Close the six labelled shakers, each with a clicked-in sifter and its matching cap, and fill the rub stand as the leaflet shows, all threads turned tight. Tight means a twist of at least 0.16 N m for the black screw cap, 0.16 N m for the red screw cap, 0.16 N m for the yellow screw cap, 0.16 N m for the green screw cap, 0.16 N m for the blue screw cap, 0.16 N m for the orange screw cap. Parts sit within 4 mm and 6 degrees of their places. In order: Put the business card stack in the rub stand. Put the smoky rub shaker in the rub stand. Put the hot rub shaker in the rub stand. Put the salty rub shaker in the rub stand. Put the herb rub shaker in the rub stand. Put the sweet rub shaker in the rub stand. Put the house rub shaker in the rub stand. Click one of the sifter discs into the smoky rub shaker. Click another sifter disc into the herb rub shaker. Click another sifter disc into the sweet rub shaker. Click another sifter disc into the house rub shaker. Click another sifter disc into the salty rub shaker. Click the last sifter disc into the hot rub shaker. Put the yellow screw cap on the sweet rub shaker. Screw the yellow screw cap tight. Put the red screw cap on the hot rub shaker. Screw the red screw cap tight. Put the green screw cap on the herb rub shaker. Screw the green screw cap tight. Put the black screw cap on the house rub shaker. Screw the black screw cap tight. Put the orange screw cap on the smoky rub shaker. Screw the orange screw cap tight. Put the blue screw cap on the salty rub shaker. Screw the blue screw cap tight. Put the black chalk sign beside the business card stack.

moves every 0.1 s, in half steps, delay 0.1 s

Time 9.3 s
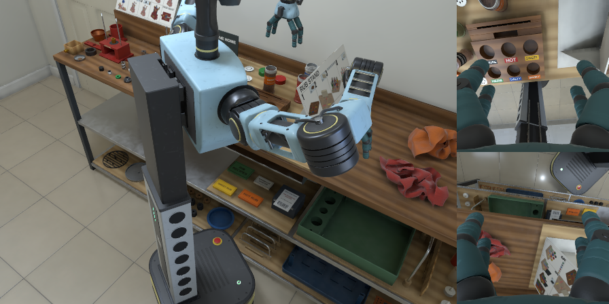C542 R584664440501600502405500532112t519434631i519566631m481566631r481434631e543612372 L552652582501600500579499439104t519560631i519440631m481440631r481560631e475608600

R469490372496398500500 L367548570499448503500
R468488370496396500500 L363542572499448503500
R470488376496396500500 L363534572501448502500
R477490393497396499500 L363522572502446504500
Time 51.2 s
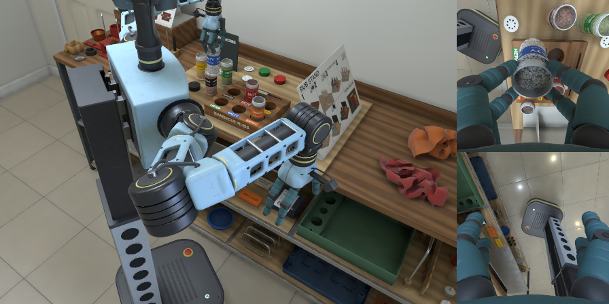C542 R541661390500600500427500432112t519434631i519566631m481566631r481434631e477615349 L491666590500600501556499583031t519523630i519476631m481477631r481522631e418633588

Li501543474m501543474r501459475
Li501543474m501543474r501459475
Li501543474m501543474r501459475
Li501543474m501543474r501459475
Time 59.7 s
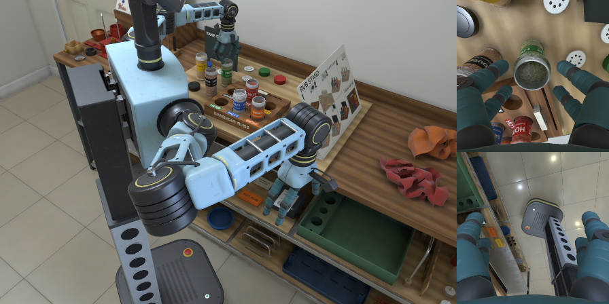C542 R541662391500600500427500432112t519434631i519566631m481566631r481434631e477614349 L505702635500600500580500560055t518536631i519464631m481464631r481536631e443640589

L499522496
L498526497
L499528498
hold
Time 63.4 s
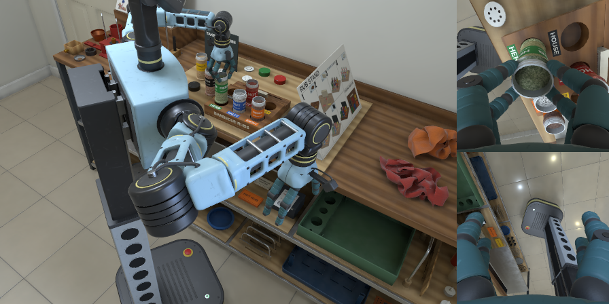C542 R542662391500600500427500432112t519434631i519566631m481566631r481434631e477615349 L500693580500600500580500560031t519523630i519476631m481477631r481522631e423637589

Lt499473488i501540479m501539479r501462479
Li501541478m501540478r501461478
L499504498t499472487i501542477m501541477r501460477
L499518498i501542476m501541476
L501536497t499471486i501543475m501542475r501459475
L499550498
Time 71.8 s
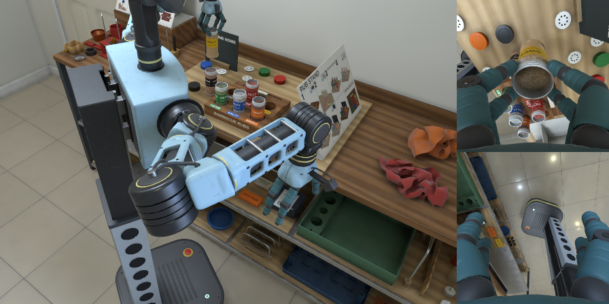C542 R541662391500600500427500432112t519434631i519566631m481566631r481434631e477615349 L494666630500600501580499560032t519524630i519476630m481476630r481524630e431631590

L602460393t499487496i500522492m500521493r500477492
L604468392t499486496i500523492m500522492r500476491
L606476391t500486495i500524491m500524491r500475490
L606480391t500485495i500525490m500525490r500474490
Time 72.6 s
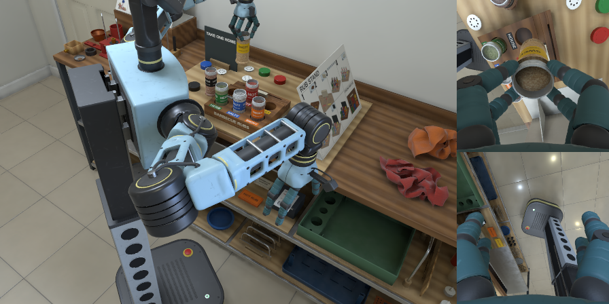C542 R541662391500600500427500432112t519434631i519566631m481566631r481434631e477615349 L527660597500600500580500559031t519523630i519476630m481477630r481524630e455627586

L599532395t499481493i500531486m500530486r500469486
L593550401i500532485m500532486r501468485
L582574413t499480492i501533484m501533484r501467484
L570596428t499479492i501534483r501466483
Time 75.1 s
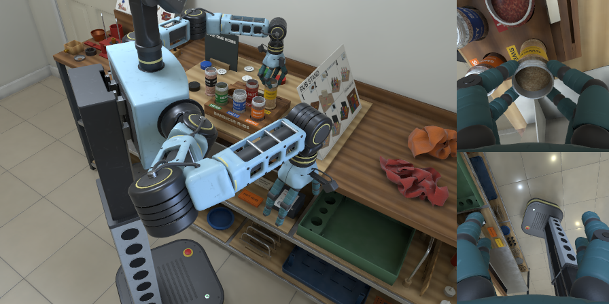C542 R542662390500600500427500432112t519434631i519566631m481566631r481434631e477615349 L550698574500600500580500559030t519523630i519477630m481477630r481523630e473640578

L497546499i501539478m501538479r501462479
L497530499i501539478m501538479r501462479
Lt499476490i501539478m501538479r501462479
Li501539478m501538479r501462479
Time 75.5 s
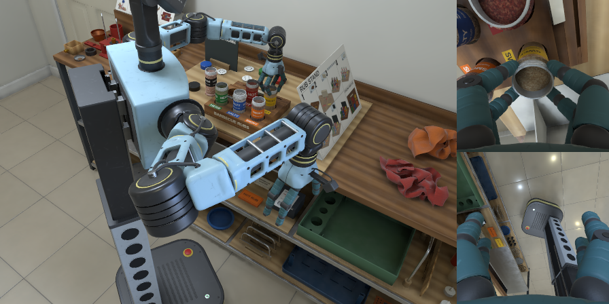C542 R542662390500600500427500432112t519434631i519566631m481566631r481434631e477615350 L550705574500600500580500559030t519523630i519477630m481477630r481523630e473643577

Li501539478m501538479r501462479
Li501539478m501538479r501462479
Li501539478m501538479r501462479
Lt499481493i501531485m501530486r501469486
Lt500493498i500511497m500511497r500489497
Lt500501500i500499500m500499500r500501500
Lt500503500i500497500m500497500r500503500
Lt500503500i500497500m500497500r500503500
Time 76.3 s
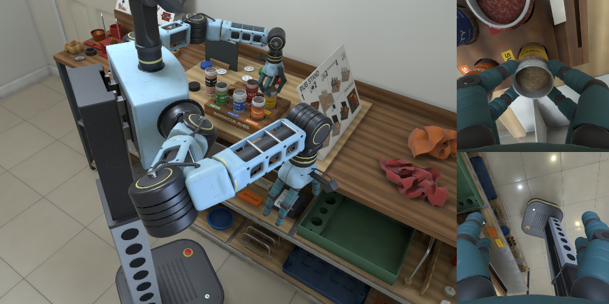C542 R542662390500600500427500432112t519434631i519566631m481566631r481434631e477615350 L550705574500600500580500559035t520525630i519475630m481475630r481526630e473643577

Lm500498500
Lt500501500
hold
L496496501t500506500i500495500m500494500r500506500
L496474501t499510501i500492501m500492501r500510501
L491448504m500492501r500510500
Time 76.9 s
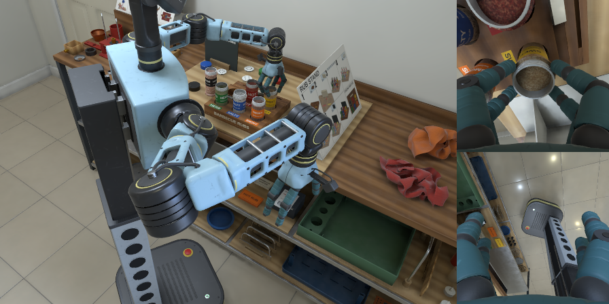C542 R542662390500600500427500432112t519434631i519566631m481566631r481434631e477615350 L550703574500600500580500559049t519534630i519468631m481468630r481533631e473643577

L472428516500504500500t499505501r500505501
L447424532500510500500t500501500i500497500
L419432552500514500500m500498500
L399444565500516500500
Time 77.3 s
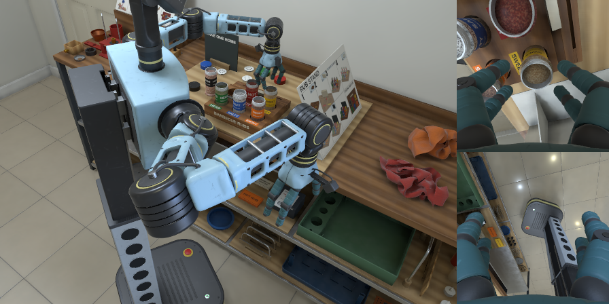C542 R542662390500600500427500432112t519434631i519566631m481566631r481434631e477615350 L544694578501600500583499556055t519536631i519465631m481465631r481536631e466638582

L386456574499516503500
L380466576499516503500
L378470577499516503500
L376474578498516501500
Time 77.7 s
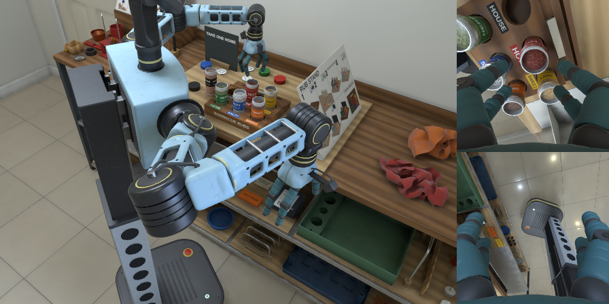C542 R541662390500600500427500432112t519434631i519566631m481566631r481434631e477615350 L524687591501600501588499548056t519536631i519464631m481464631r481536632e449637588

L376474578498516501500
L376476578499514503500
L376480578499514503500
L378488577501516502500
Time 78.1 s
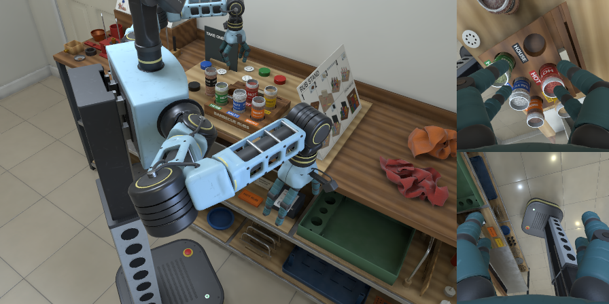C542 R541662390500600500427500432112t519434631i519566631m481566631r481434631e477615349 L505683603501600500591499541056t519536631i519464631m481464631r481536632e432636590

L383508574501516502500
L395530566501516502500
L417562549501516502500
L444584532501516502500
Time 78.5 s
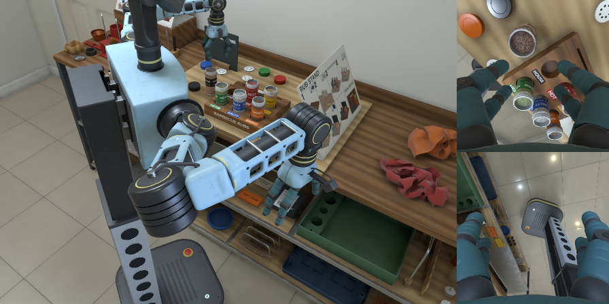C542 R541662391500600500427500432112t519434631i519566631m481566631r481434631e477615349 L491687613500600500594499534056t519536631i519464631m481464631r481536632e418637588

L468590516
L485580507500508500500
L494554502500504500500
hold
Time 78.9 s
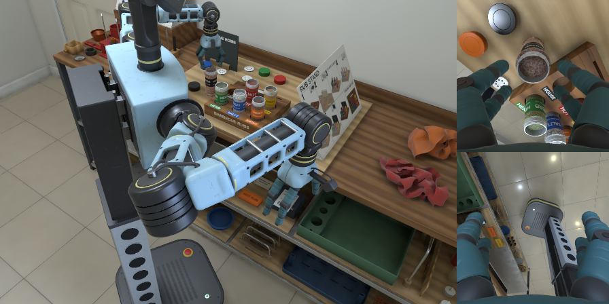C542 R541662391500600500427500432112t519434631i519566631m481566631r481434631e477615349 L487701615500600500596500528056t519536631i519464631m481464631r481536632e416638588

hold
hold
hold
hold
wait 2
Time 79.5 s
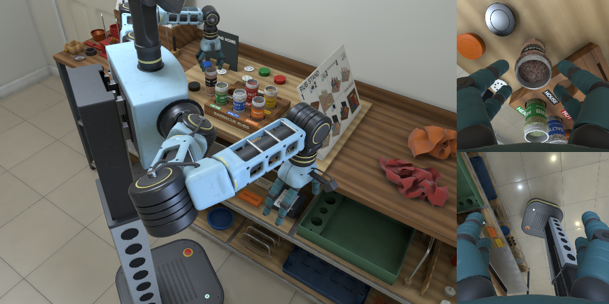C542 R541662391500600500427500432112t519434631i519566631m481566631r481434631e477615349 L487701615500600500596500528056t519536631i519464631m481464631r481536632e416638588

L501498497
hold
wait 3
L499512498
L498524497
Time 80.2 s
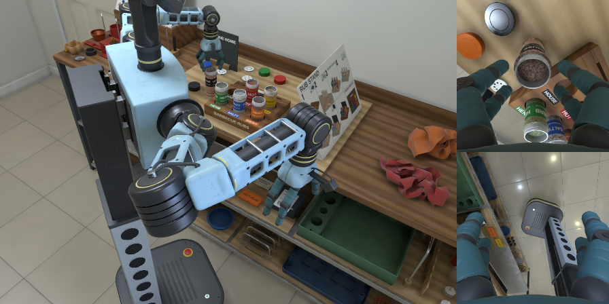C542 R541662391500600500427500432112t519434631i519566631m481566631r481434631e477615349 L487702615500600500596500528056t519536631i519464631m481464631r481536632e416638588

L498532497
L499532498
L497522499
hold
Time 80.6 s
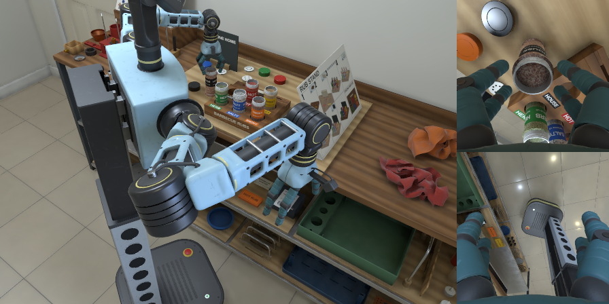C542 R541662391500600500427500432112t519434631i519566631m481566631r481434631e477615349 L487706615500600500596500528056t519536631i519464631m481464631r481536632e417639588

hold
Lt500494500i500506500m500506500r500494499
Lt500488500i500512500m500512500r500488499
Lt500488500i500512500m500512500r500488499
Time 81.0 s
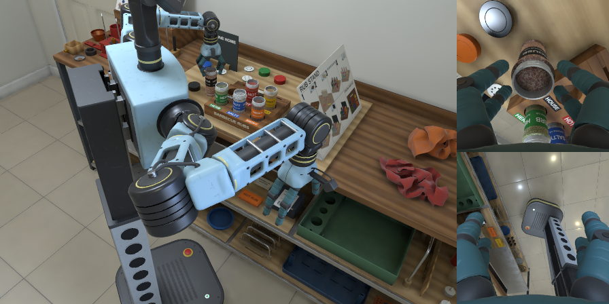C542 R541662391500600500427500432112t519434631i519566631m481566631r481434631e477615349 L487707615500600500596500528047t519531631i519468631m481468631r481532631e417639588

Lt500489500i500512500m500512500r500488500
Lt500496499i500508498m500508498r500492498
Lt500497499i500507498m500507498r500493498
L499498498t500492498i500512497m500512497r500488497
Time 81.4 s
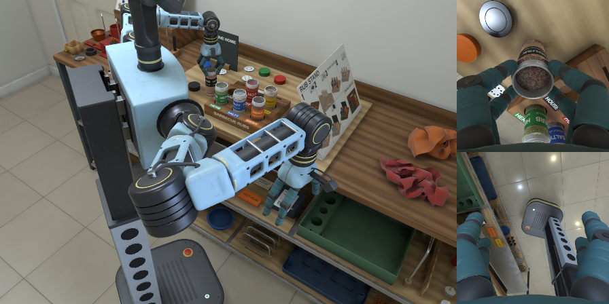C542 R541662391500600500427500432112t519434631i519566631m481566631r481434631e477615349 L487707615500600500596500528034t519525631i519475631m481475631r481526631e417639588

L499476498t500491498i500513497m500513497r500487497
L502450496t500490498i500514497m500514497r500486497
L511424491t499490498i500515496m500515496r500485496
L522410483t499490497i500516495m500516495r500484495
L542414473t499489497i500518494m500518494r500483495
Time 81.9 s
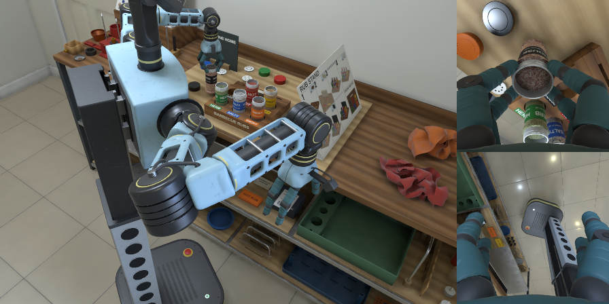C542 R541662391500600500427500432112t519434631i519566631m481566631r481434631e477615349 L488700614500600500596500528032t519524631i519476631m481476631r481524631e417638588

Re500500500 L560428464t500488496i500519493m500519493r500482494e547486510
L581450452t500487496i500520493m500520493r500480493
L596468445i500521493m500521493r500479493
L598488441t499486496i500522492m500522492r500478492
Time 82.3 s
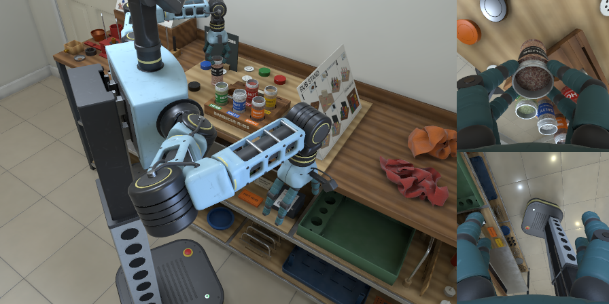C542 R541662391500600500427500432112t519434631i519566631m481566631r481434631e477615349 L498689609500600500596500528031t519523631i519476631m481476631r481524631e426636590

L591504446t499485495i500524491m500523491r500477491
L566518459t499484495i500525491m500525491r500475491
L540528474t500483494i500526490m500526490r500474490
L517524486i500527489m500527489r500473489
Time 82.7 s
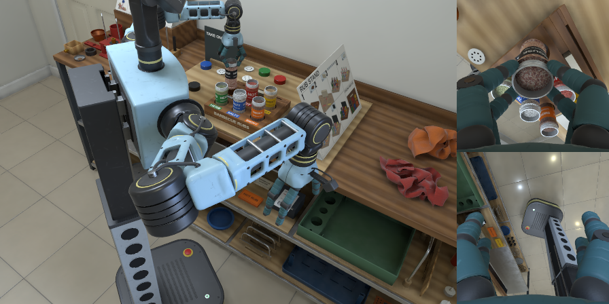C542 R542662391500600500427500432112t519434631i519566631m481566631r481434631e477615350 L512690601499600500596501528031t519523631i519476631m481476631r481524631e437637590

Lt500482493i500528488m500528488r500472488
Lt499481493i500530487m500529488r500471488
L499500498t499480493m500530487r500470487
Lt499480492i500532485m500531486r500469486
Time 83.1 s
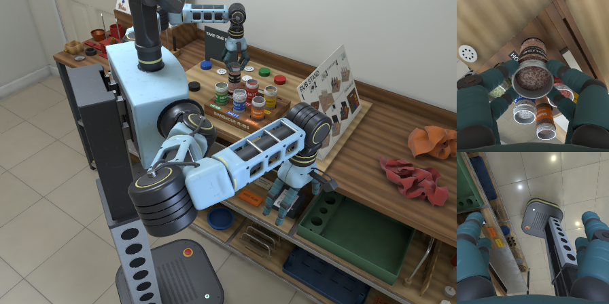C542 R541662391500600500427500432112t519434631i519566631m481566631r481434631e477615350 L513693600500600500596500528030t519523630i519476631m481477631r481523631e437637590

Lt499479492i500533485m500532485r500468485
L497500499t499478491i500534483m500533484r500467484
L496512498t499477491i500535483m500534483r500466484
L496526498i500536482m500535482r500465483
L498544497t499476490i500537481m500536481r500464482
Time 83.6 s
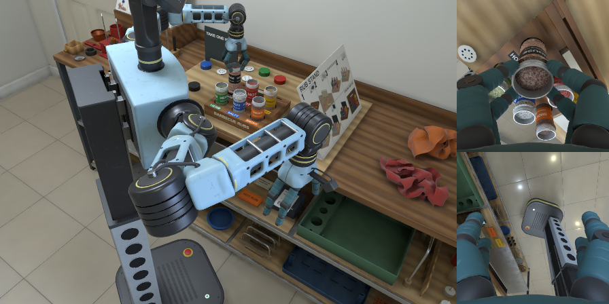C542 R541662391500600500427500432112t519434631i519566631m481566631r481434631e477615350 L513694600500600500596500528030t519523630i519476631m481477631r481523631e437638590

L499554498t499475489i500538480m500537480r500463481
L497554499t499474489i500539479m500538479r500462480
L497546499t499474488i500540478m500539478r500461479
L497528499t499473488i500541477m500540477r500460478
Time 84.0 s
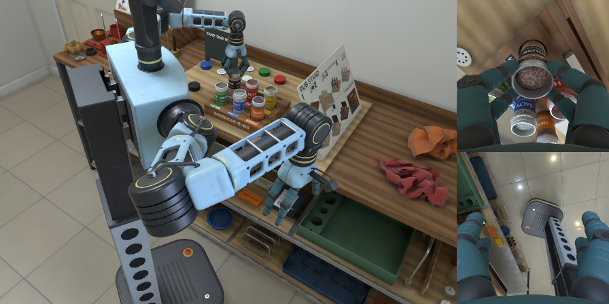C542 R542662391500600500427500432112t519434631i519566631m481566631r481434631e477615350 L513702600500600500596500528030t519523630i519477631m481477631r481523631e438640590

Lt499472487i500542476m500541476r500459477
Li500542475m500542475r500458476
L499500498
L499500498
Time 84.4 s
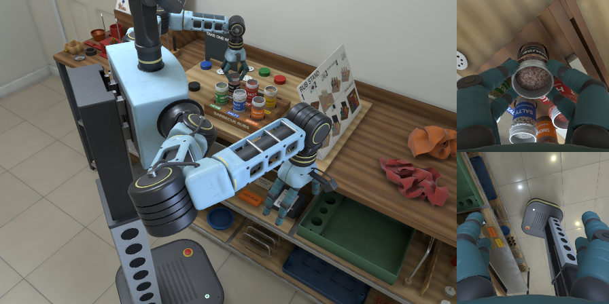C542 R541662390500600500427500432112t519434631i519566631m481566631r481434631e477615350 L513705600500600500596500528030t519523630i519477631m481477631r481523631e438641590

hold
Lt499478491i500534484m500534484r500467484
Lt500492498i500513497m500512497r500488497
Lt500501500i500499500m500499500r500501500
Lt500503500i500497500m500497500r500503500
Lt500505500i500495500m500495500r500504500
Lr500503500
Lr500503500
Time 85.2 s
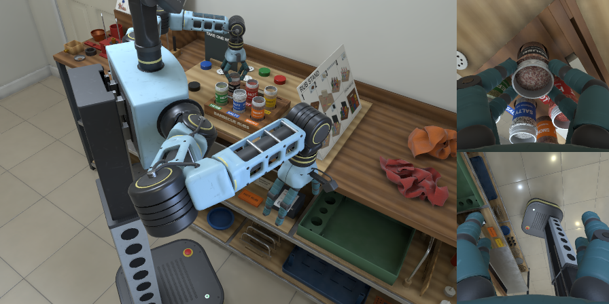C542 R541662390500600500427500432112t519434631i519566631m481566631r481434631e477615350 L513705600500600500596500528038t520527630i519473631m481473631r481527631e438641590

L497500499
L497496499t500504500i500496500m500496500r500504500
L497472499t499504500m500496500r500504500
L494446499
L481426500i500498500
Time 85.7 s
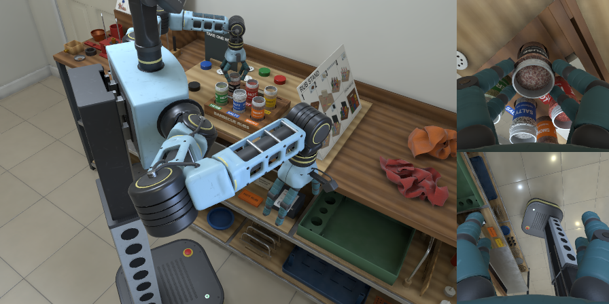C542 R541662391500600500427500432112t519434631i519566631m481566631r481434631e477615350 L513703600500600500596500528047t519531630i519469631m481469631r481531631e437640590

L459424503
L428438506m500499500r500501500
L401460509
L382482512t500501500
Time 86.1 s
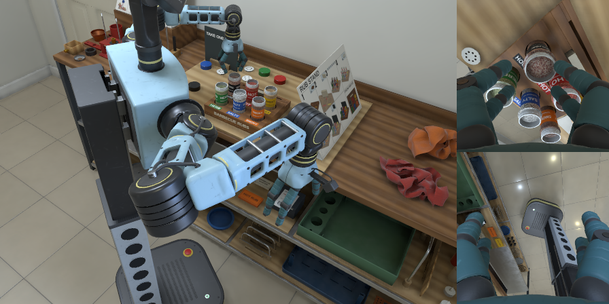C542 R542662390500600500427500432112t519434631i519566631m481566631r481434631e477615350 L507692600500600501596499528048t519532630i519467631m481468631r481532631e428637590

L377498513
L389506513
L410506508
L441504505
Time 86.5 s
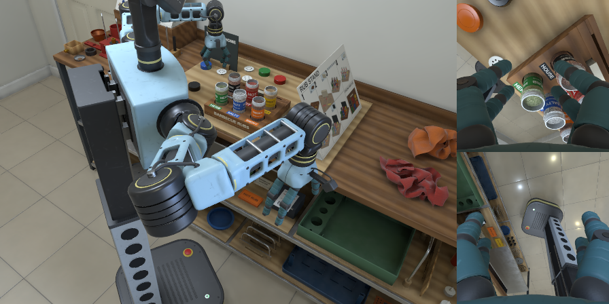C542 R541662391500600500427500432112t519434631i519566631m481566631r481434631e477615350 L489692603501600501596499528049t519533630i519467631m481467631r481532631e412637587

L468502502
hold
hold
hold
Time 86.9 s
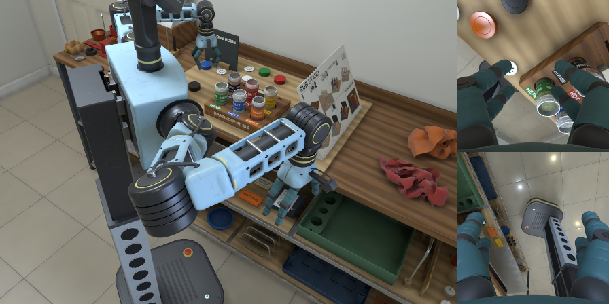C542 R541662391500600500427500432112t519434631i519566631m481566631r481434631e477615349 L483692603500600500596500528049t519533630i519467631m481467631r481532631e409637586

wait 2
Lt500502501i500498501m500498501r500502501
Lt500510502i500490502m500490502r500510502
Lt500519502i500478502m500478502r500522502
Lt500526501i500471500m500471500r500529500
Lt500524498i500475498m500475498r500525498
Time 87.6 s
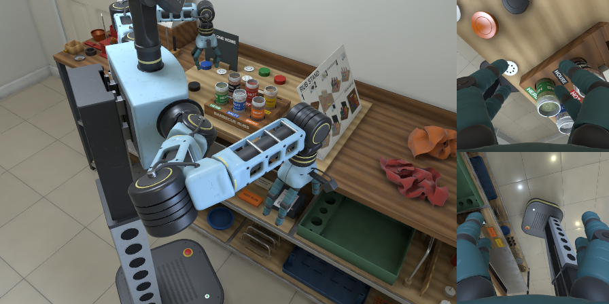C542 R541662391500600500427500432112t519434631i519566631m481566631r481434631e477615349 L483692603500600500596500528075t519546633i519455633m481455633r481545633e409637586

Lt500516498r500516498
hold
hold
hold
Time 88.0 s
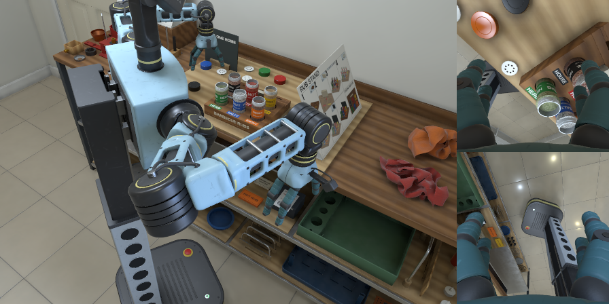C542 R541662391500600500427500432112t519434631i519566631m481566631r481434631e477615349 L483692603500600500596500528112t519567631i519435631m481435631r481566631e409637586

L496470498500496500500t500488500i500512500m500512500r500488500
L493438500500490500500r500488500
L484404501499486498500t500489500i500511500m500512500r500489500
L472382501500482500500t500489499i500510499m500511499r500490499
L452376503500480500500t500488498i500511498m500511498r500490499
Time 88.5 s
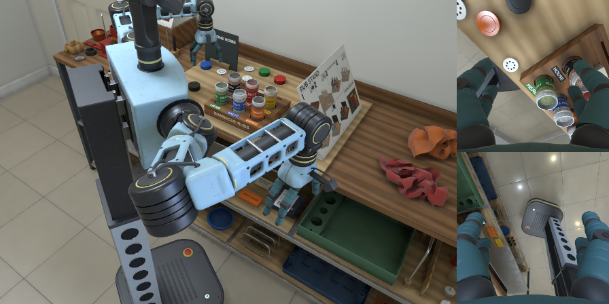C542 R541662391500600500427500432112t519434631i519566631m481566631r481434631e477615350 L482683603500600500594500533091t519554631i519446631m481447631r481554632e408636585

L432380506500480500500t500488495i500511495m500511494r500489497
L407398508500480500500t500485485i500513487m500514486r500489489e451502479
L386422512498478501500t500487485i500515485m500514485r500485484e437510469
L370450513498478501500t500496492i500505492m500505492r500492489
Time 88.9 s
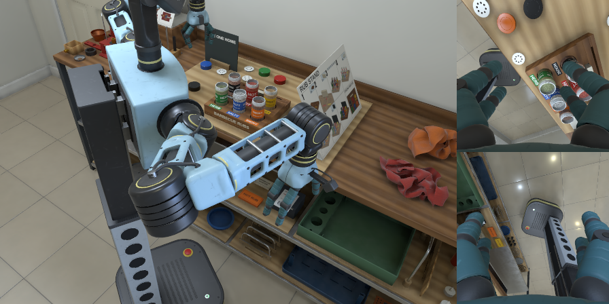C542 R541662391500600500427500432112t519434631i519566631m481566631r481434631e477615350 L472665604501600501590499543060t519537622i519461624m481462624r481541626e401636582

L361478514498478501500t500496495i500505494m500505494r500495493e410506442
Re498494501 L360506512499478503500t500499500i500499500m500499500r500501501e400490424
L365532512499478503500t499494498i500506498m500506498r500495500e401468410
L378560510499478503500t499499499i500503497m500502498r500496497e408454402
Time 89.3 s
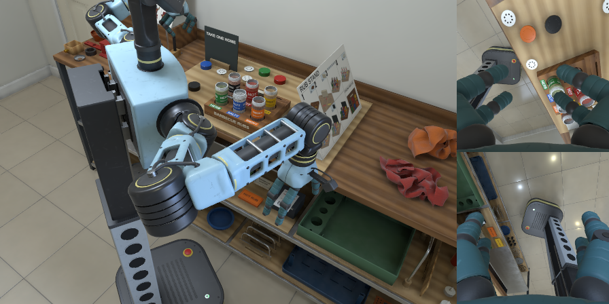C542 R541662391500600500427500432112t519434631i519566631m481566631r481434631e477614350 L451662607501600500584499554048t519531616i519467617m481467617r481534618e386636571

L394582509501478502500t500496498i500507498m500507498r500493497e426454408
L419604507501480502500t500493496i500512495m500512495r500487494
L441622505501480502500t500501500i500499499m500499499r500500498
L464634504501480502500
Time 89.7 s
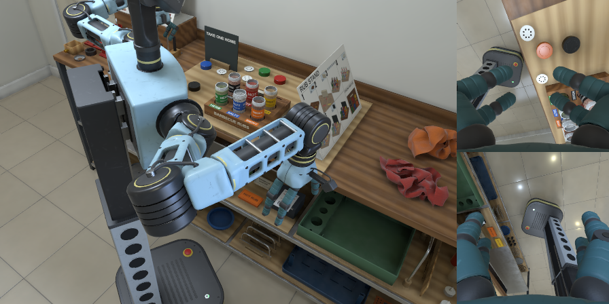C542 R541662390500600500427500432112t519434631i519566631m481566631r481434631e477615350 L434678608500600500577500564033t519525612i519476614m481476613r481524614e376630559

L478640503500478500500e492502488
L488642500502478499500e502510503
L496642498502478499500e505516511
L501642497502478499500e511516521
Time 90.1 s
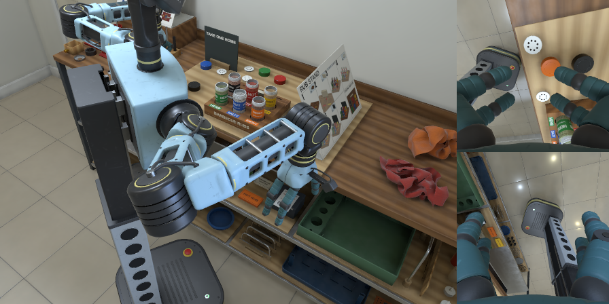C542 R541662390500600500427500432112t519434631i519566631m481566631r481434631e477615350 L431697609500600499570500572044t518530614i519470614m481470614r481530614e376631558

L502642499502478499500e521516532
L502640499502478499500e528518539
L502634499503480501500e529520541
L502614499503484501500
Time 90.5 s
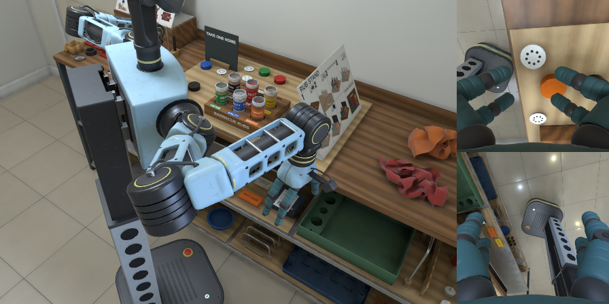C542 R541662390500600500427500432112t519434631i519566631m481566631r481434631e477615350 L431720609501600499561500579044t518530614i519470614m481470614r481530614e380633564

L502590499503488501500
L501558497
L500530500
hold
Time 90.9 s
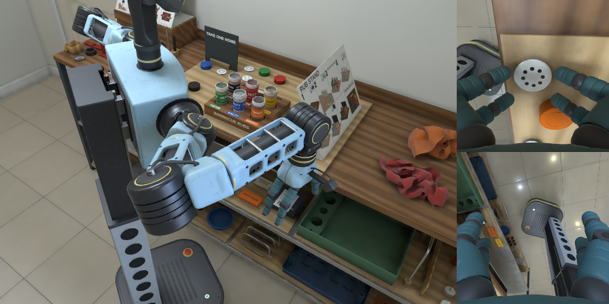C542 R541662391500600500427500432112t519434631i519566631m481566631r481434631e477614350 L431734609500600500556500583044t518530614i519470614m481470614r481530614e383635568

hold
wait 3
L502500499
L503500501
hold
